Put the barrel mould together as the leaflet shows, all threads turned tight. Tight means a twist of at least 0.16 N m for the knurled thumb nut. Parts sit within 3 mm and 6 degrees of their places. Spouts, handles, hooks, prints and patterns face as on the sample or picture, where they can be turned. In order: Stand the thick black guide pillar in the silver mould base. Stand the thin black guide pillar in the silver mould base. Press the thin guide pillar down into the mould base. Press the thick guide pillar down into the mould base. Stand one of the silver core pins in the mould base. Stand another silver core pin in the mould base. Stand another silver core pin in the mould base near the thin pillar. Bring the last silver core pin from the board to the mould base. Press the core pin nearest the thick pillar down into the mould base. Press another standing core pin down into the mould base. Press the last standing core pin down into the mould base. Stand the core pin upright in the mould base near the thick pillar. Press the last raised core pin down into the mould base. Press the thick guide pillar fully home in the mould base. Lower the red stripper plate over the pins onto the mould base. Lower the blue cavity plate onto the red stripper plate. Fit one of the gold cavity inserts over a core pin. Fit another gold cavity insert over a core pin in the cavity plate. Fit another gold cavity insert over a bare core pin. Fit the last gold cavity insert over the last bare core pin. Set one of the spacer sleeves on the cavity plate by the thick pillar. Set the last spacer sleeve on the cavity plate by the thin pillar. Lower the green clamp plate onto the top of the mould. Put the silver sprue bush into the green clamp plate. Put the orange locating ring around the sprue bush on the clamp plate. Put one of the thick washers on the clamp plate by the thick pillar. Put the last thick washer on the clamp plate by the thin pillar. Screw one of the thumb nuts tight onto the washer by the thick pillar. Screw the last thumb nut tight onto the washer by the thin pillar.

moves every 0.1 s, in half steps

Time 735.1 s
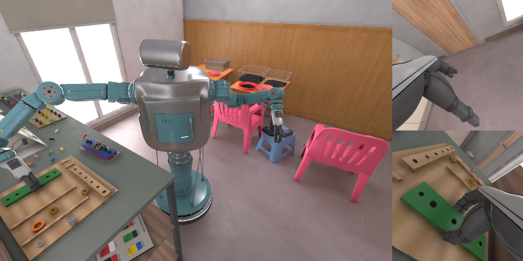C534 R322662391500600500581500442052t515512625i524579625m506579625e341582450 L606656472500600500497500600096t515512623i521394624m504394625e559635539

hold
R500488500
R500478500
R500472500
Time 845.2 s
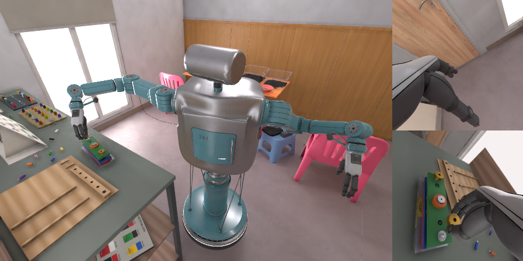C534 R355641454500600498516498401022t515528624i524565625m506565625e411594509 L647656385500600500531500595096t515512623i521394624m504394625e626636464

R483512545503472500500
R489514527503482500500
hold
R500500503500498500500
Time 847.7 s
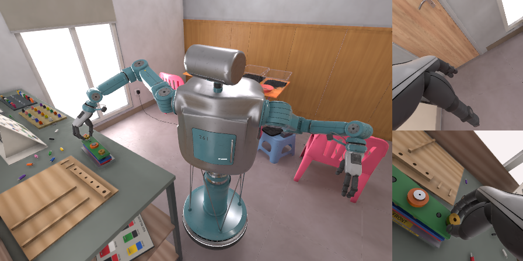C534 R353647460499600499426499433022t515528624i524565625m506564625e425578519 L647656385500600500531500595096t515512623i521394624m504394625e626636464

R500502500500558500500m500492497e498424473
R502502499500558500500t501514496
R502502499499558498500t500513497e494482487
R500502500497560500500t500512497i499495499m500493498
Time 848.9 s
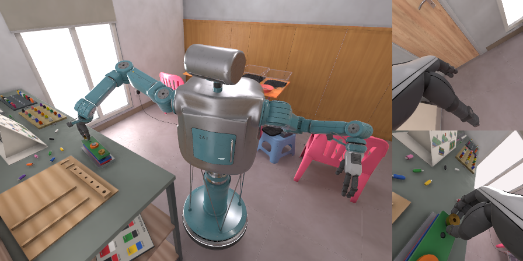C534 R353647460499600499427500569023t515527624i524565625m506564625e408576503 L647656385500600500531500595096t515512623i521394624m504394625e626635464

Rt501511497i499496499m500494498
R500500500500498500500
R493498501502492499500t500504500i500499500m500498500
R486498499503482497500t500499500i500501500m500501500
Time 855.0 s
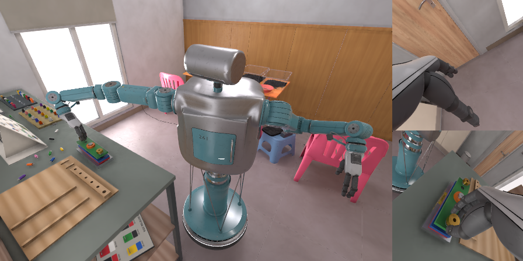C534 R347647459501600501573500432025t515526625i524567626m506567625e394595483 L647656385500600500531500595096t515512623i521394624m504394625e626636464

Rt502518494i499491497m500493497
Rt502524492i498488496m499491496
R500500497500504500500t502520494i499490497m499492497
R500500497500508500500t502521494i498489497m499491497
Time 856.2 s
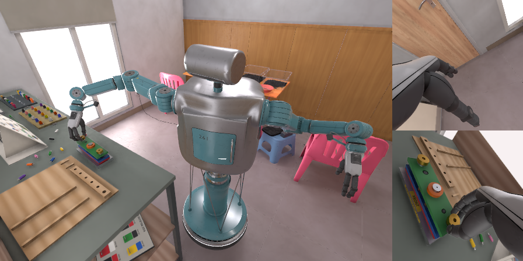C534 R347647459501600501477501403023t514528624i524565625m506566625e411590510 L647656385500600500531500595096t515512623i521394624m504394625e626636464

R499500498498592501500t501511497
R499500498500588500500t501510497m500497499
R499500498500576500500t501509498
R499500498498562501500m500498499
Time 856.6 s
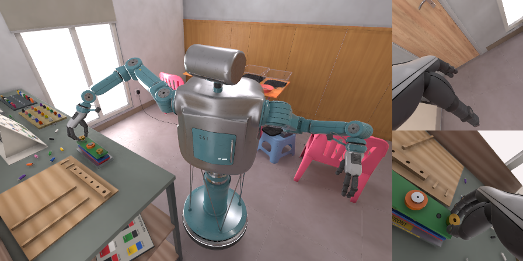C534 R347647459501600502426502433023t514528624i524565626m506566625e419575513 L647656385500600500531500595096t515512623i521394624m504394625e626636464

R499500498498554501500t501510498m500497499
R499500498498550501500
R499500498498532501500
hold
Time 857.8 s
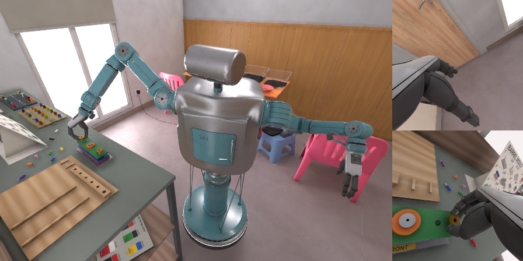C534 R347647458501600501404501472022t514529624i524565625m506566625e416553497 L647656385500600500531500595096t515512623i521394624m504394625e626636464

R497500500500560500500
R497500500501560502500
R499500498501560502500
R499502498500560500500
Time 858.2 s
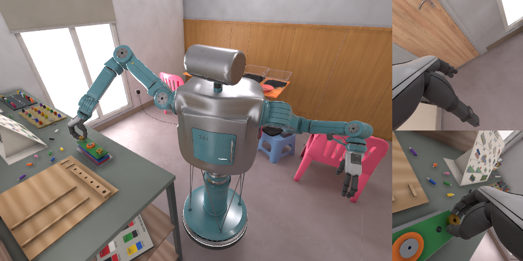C534 R347647458500600501401500515022t514528624i524564625m506565625e414557497 L647656385500600500531500595096t515512623i521394624m504394625e626636464

R499502498500560500500
R497502500500560500500
R497502500500560500500t503520494i499491497m500493497
R499502498500556500500t503519494
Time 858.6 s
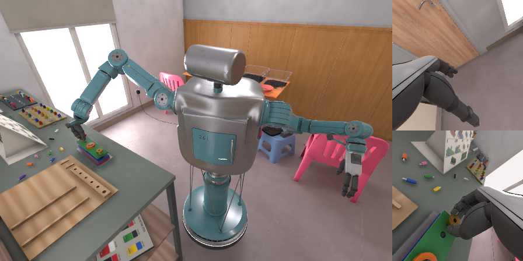C534 R347647458500600501420500559022t514528624i524564625m506565625e408560492 L647656385500600500531500595096t515512623i521394624m504394625e626636464

R499502498500538500500m500494498
hold
Rt505521493m500492497
Ri498491497
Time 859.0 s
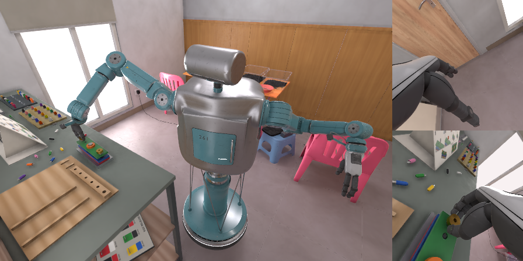C534 R347647458500600501427500568022t513528624i524564625m507565625e406562490 L647656385500600500531500595096t515512623i521394624m504394625e626636464

Rt504517495i498492498m500493497
Rt501507498i499497499m500497499
Rt499500500i501500500m500501500
Rt500499500i501501500
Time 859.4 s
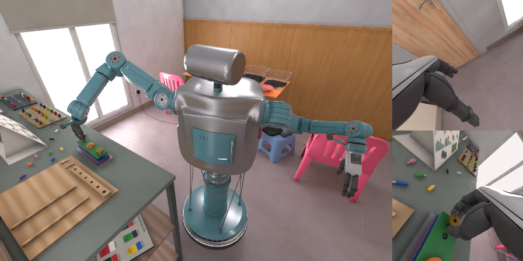C534 R347647458500600501427500568024t513526624i524565625m507566625e406562490 L647656385500600500531500595096t515512623i521394624m504394625e626636464

Rt500499500i500502500m500502500
Rt501498500i500503500m500503500
Rt501496500i500505500m500505500
Rt502496500m500505500
Rt502498500m500502500
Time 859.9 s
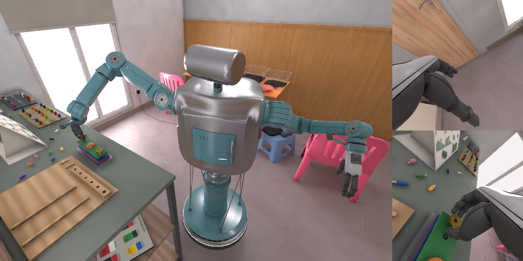C534 R346647458500600500427500568033t514523624i525570625m507571625e405562490 L647656385500600500531500595096t515512623i521394624m504394625e626636464

Ri499501500
Ri499501500
R500500500500498500500
R501500502500496500500
R501500502500486500500
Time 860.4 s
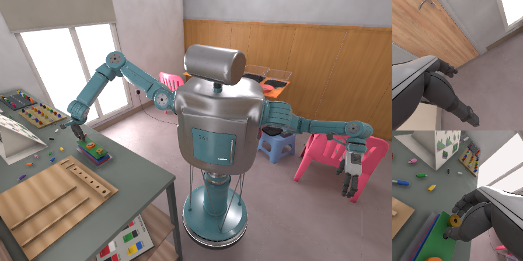C534 R347647458500600500426500567034t515522624i524571625m507571625e406562490 L647656385500600500531500595096t515512623i521394624m504394625e626636464

R500500500500474500500
R498498501500446500500
R498498501499418498500
R501498502499402498500
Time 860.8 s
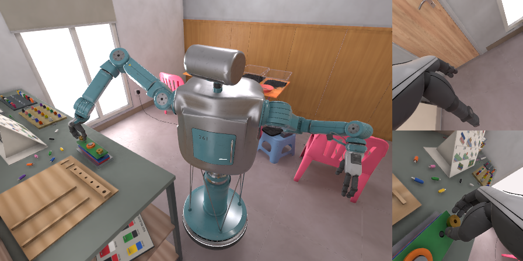C534 R346647458501600501406501535034t515522624i524571625m507571625e411558495 L647656385500600500531500595096t515512623i521394624m504394625e626636464

R503500500499400498500
R503500500500422500500
R500500500498448501500
R500500500499460498500
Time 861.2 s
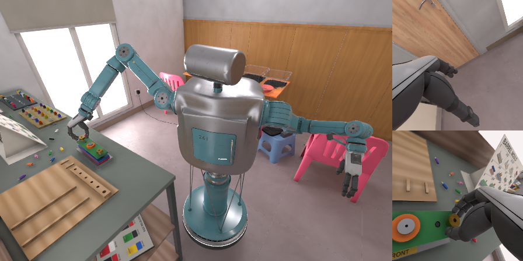C534 R347647458501600501402501478034t515522624i524571625m507571625e416555498 L647656385500600500531500595096t515512623i521394624m504394625e626636464

R500500500500462500500
R497498500501464502500
R498498501500462500500
R498500501499454498500e514588585
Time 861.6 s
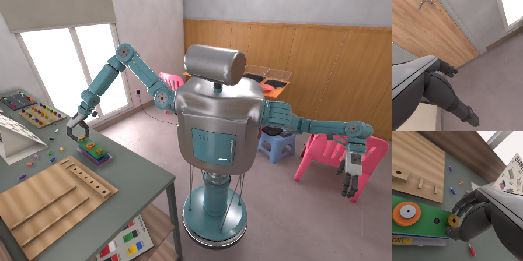C534 R346647459500600501412501453034t515522624i524571625m507571625e417557502 L647656385500600500531500595096t515512623i521394624m504394625e626636464

R502502499499448498500
R502502499500444500500
R502500499500434500500
R500500500500418500500
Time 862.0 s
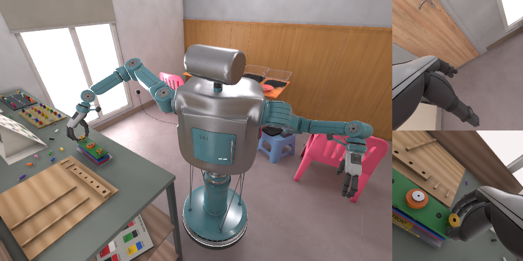C534 R347647459501600500438501421034t515522624i524571625m507571625e418578514 L647656385500600500531500595096t515512623i521394624m504394625e626636464

R499500498500406500500
R499500498500398500500
R502500499500396500500
R501500502500396500500
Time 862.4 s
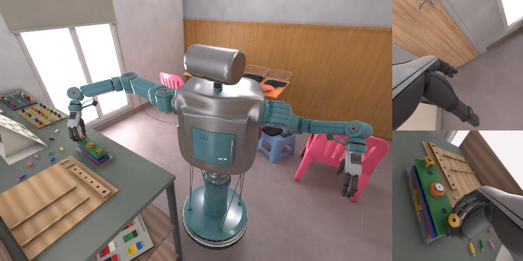C534 R347647458501600500505500400034t515522624i524571625m507571625e407592506 L647656385500600500531500595096t515512623i521394624m504394625e626636464

R501500502500396500500
R500500500503396500500
R501502502503416500500
R501502502502456499500
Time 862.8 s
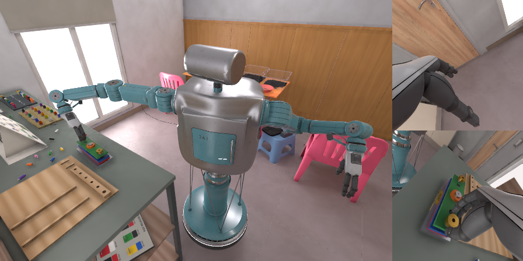C534 R347647458500600499569499428034t515522624i524571625m507571625e395594485 L647656385500600500531500595096t515512623i521394624m504394625e626636464

hold
hold
R500502500503500500500
hold
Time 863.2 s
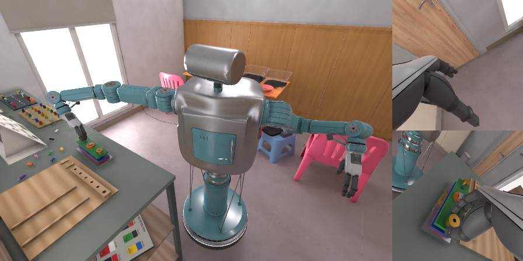C534 R347647459501600500573499432034t515522624i524571625m507571625e394595483 L647656385500600500531500595096t515512623i521394624m504394625e626636464

hold
R500500500500504500500t500505500i500495500m500496500
R500500500500508500500
R500500500500518500500i500495500m500496500
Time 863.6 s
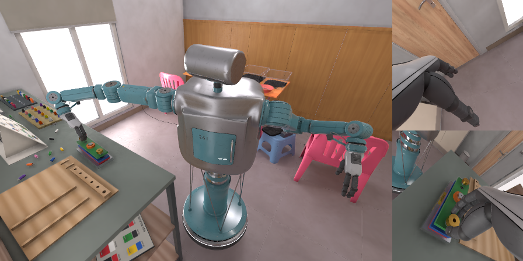C534 R347647459501600500571500430028t515525624i524568626m507568625e394594484 L647656385500600500531500595096t515512623i521394624m504394625e626636464

R500500500500532500500t500501500i500499500m500501500
R500500500501558502500t501510498i500496499m500497499
R500500500501582502500t502522494i499490497m499491497
R500500500500596500500t504532488i498485495m499486495e560480594
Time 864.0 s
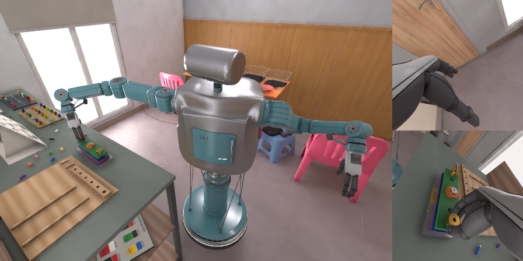C534 R347647459500600502538501408024t514528624i524566625m506566624e401593497 L647656385500600500531500595096t515512623i521394624m504394625e626636464

R502500499498598501500t504531487i498484494m499487494
R502498499498598501500t504530489i498483495m500487495
R502498499498598501500t504526490i498485495m500489496
R500498497498594501500t504523492i497487496m500490497
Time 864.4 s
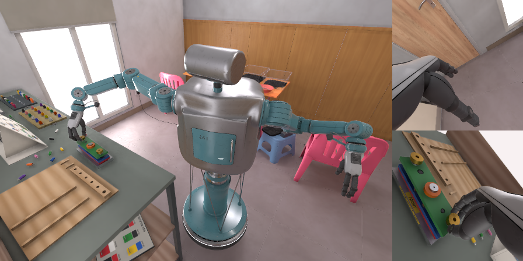C534 R347647459501600501476501403021t513529624i525565625m506565624e414586512 L647656385500600500531500595096t515512623i521394624m504394625e626636464

R500498497500590500500t504519494i497490497m500493498
R500498497500574500500t504513497i498493499m500496499e516396476
R500498497500558503500t504510498i499494499m500497499
R500498497500550503500t503508498i499495499m500498499e497420453
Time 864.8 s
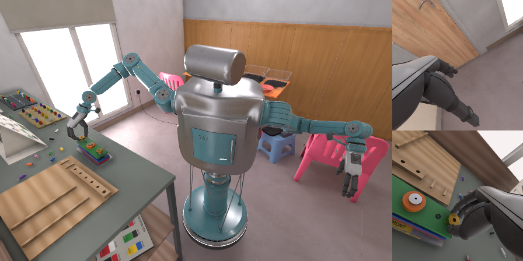C534 R347647459501600501423501436023t514527624i524565626m506565625e418566508 L647656385500600500531500595096t515512623i521394624m504394625e626636464

R500498497498546501500t502507499i499496499m500499500e492430444
R500500497497534500500t502505499i499497499m500499500
Rt502506499e494474471
R500500497500504500500
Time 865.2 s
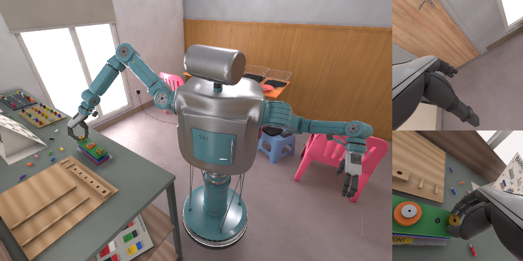C534 R347647458501600501410501456024t514526625i523566626m506566625e417554499 L647656385500600500531500595096t515512623i521394624m504394625e626636464

Rt503508498i500496499m500498499
Rt503509498i500495499m500497499
Rt503510498
R499498498500510500500t503516496i499492498m500494498e498492491
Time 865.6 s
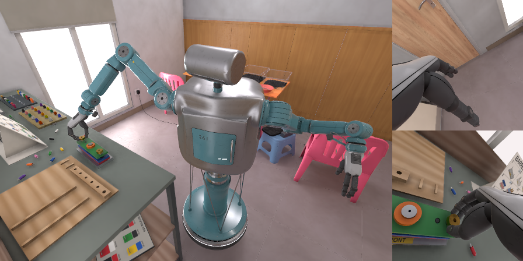C534 R347647459500600501410501457024t514527624i524565626m506566625e417554498 L647656385500600500531500595096t515512623i521394624m504394625e626636464

R499500498500522500500t504521494i498489497m500491497e495482475
R500500497499536498500t504521493
R500500497500550500500t504522493i498488496m500491496
R499500498500558500500m500490496
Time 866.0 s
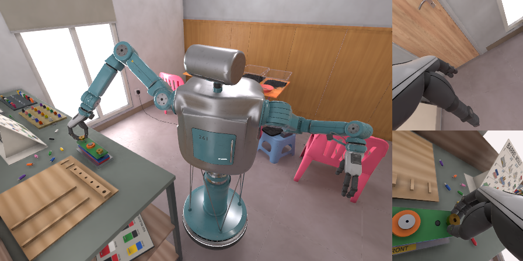C534 R347647459501600501403501475022t514528624i523565626m506565625e416552496 L647656385500600500531500595096t515512623i521394624m504394625e626636464

R497500497500560503500
R497500497501560502500
R497500497500560500500
R497500497500560500500
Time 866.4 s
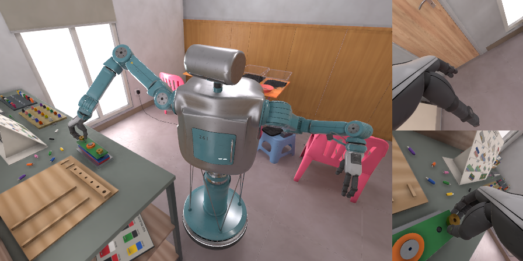C534 R347647458501600501401500517022t513528624i523565625m506565625e413556495 L647656385500600500531500595096t515512623i521394624m504394625e626636464

R497500497500560500500
R496500498500560500500
R496500498500558500500
R497500497501544502500
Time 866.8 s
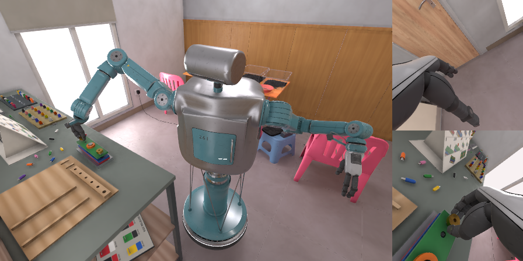C534 R347647458501600500418500557022t513528624i523565625m506565625e407560490 L647656385500600500531500595096t515512623i521394624m504394625e626636464

R497500497500522500500
Rt506522494
hold
Rt506521494i499489497m500491497
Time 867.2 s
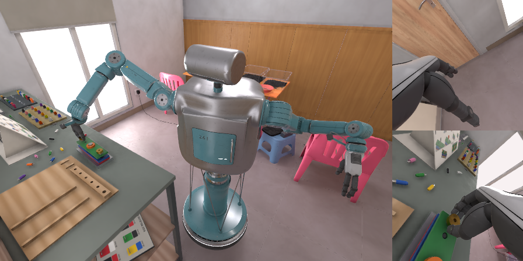C534 R347647458501600500427500568022t513528624i523565625m506565625e406561489 L647656385500600500531500595096t515512623i521394624m504394625e626636464

Rt503510498i500495499m500496499
Rt499500500i499500500m500501500
Rt499499500i500501500
Rt500498500i500502500m500501500
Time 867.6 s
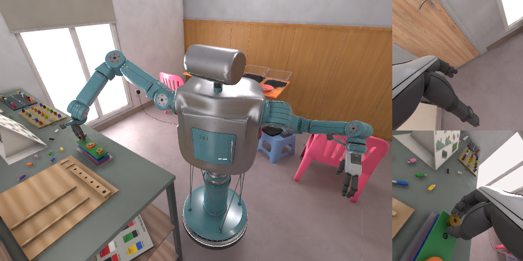C534 R347647458501600500427500568025t512526625i523566626m506567625e406561489 L647656385500600500531500595096t515512623i521394624m504394625e626636464

Ri500502500m500502500
Rt501497500i500503500m500503500
Rt501497500i500503500m500504500
R500500503
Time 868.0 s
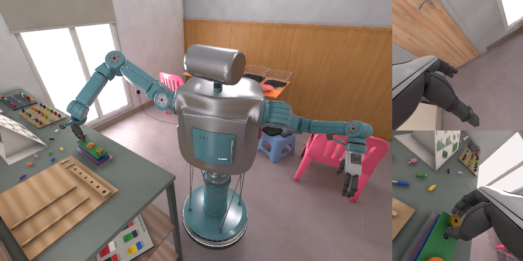C534 R346647458501600500427500568032t513523625i523570626m506571625e405561489 L647656385500600500531500595096t515512623i521394624m504394625e626636464

Rm500501500
Rt501499500i500501500
hold
R500500500500496500500t501500500
R500500500500490500500t501500500
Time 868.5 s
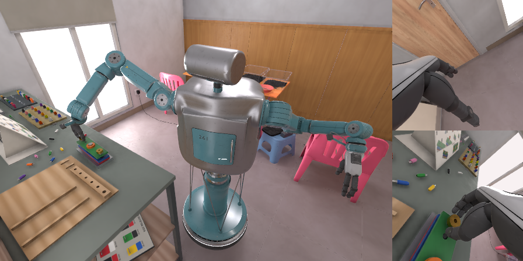C534 R346647458501600500426500567034t514522625i523571626m506571625e406561489 L647656385500600500531500595096t515512623i521394624m504394625e626636464

R500498500500480500500
R500498500500456500500
R501500502500424500500
R501500502500404500500
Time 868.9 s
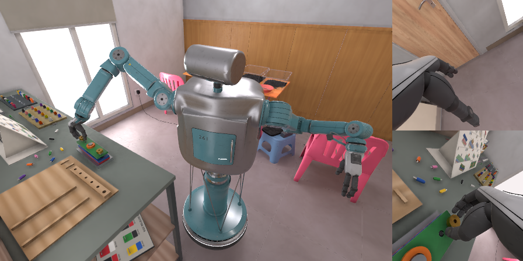C534 R347647458501600501405501531034t515522625i523571626m506571625e410558493 L647656385500600500531500595096t515512623i521394624m504394625e626636464

R501500502499398498500
R500500500499414498500
R500498500498440501500
R502500499498458501500
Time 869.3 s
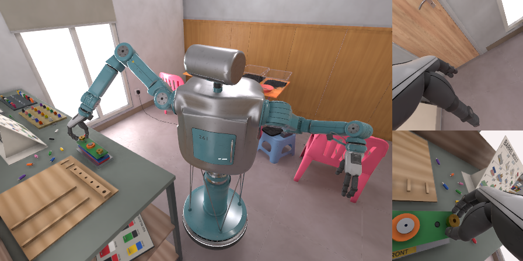C534 R347647458501600501402501480034t515522625i523571626m506571625e416554497 L647656385500600500531500595096t515512623i521394624m504394625e626636464

R500500500499464498500e500486484
R498498501500466500500
R497498503501464502500
R500500500500458500500
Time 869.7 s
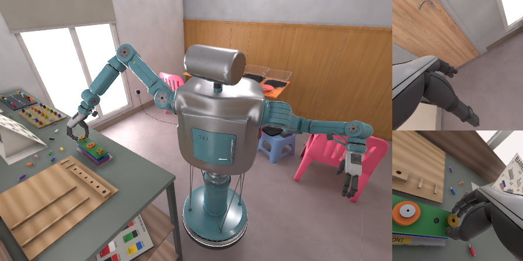C534 R346647459500600501412501452034t515522625i523571626m506571625e417556500 L647656385500600500531500595096t515512623i521394624m504394625e626636464

R502502499499452498500
R502502499500448500500
R502500499500444500500
R502500499502430499500
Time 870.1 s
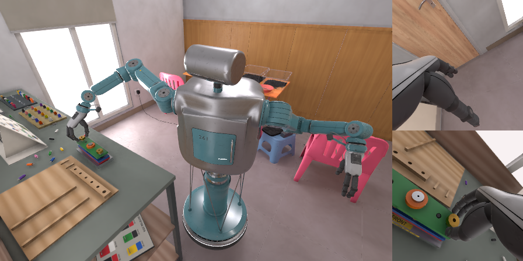C534 R347647459501600500432501426034t515522625i523571626m506571625e419576514 L647656385500600500531500595096t515512623i521394624m504394625e626636464

R500500500500414500500
R499500498500402500500
R500500500500396500500
R500500500500396500500
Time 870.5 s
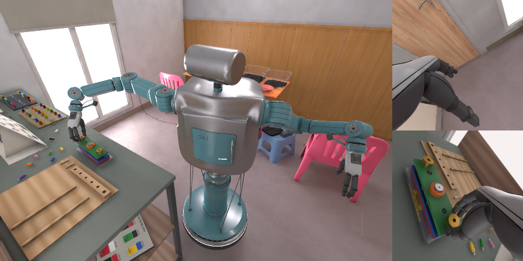C534 R347647459501600500504500400034t515522625i523571626m506571625e410592508 L647656385500600500531500595096t515512623i521394624m504394625e626636464

R500500500500396500500
R500500500503396500500
R500502500503400500500
R501502502502432499500
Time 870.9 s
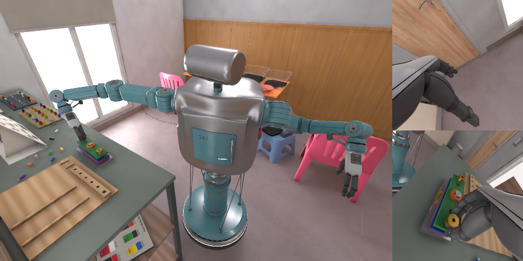C534 R347647458500600499569499427034t515522625i523571626m506571625e396594487 L647656385500600500531500595096t515512623i521394624m504394625e626636464

R501502502502470499500
hold
hold
hold
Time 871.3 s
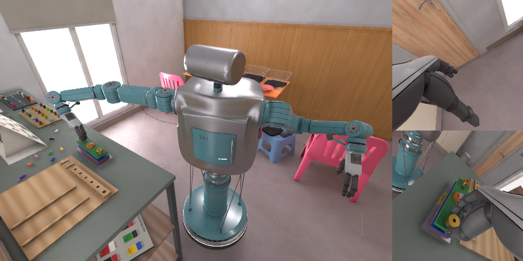C534 R347647459501600500573499432034t515522625i523571626m506571625e394595483 L647656385500600500531500595096t515512623i521394624m504394625e626636464

hold
R500500500501504502500t500505500i500495500m500496500
R500500500501510502500t500506500i500494500m500495500
R500500500500518500500m500495500
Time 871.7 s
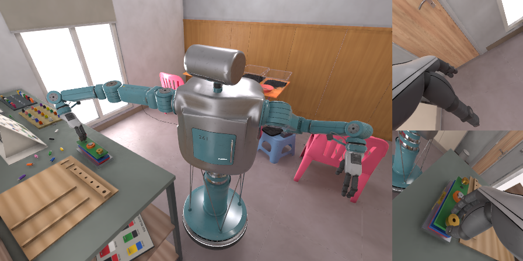C534 R347647459500600501570500428026t515526625i524567626m506567625e395595484 L647656385500600500531500595096t515512623i521394624m504394625e626636464

R500500500500532500500t501505499i500498499m500498499
R500500500500558500500t502513496i499494498m500496498
R500500500500582500500t502520494i499491497m500493497
R500500500500594500500t502518494e561480592
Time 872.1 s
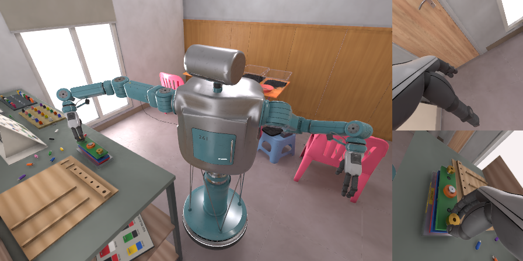C534 R347647459500600501530501405022t515528624i524566625m506565624e401593497 L647656385500600500531500595096t515512623i521394624m504394625e626636464

R502500499500598500500t502521493i499489497m500492497
R502500499500598500500
R500500497498598501500t503522493i498488497m500491497
R500500497498594501500t503521494i498489497
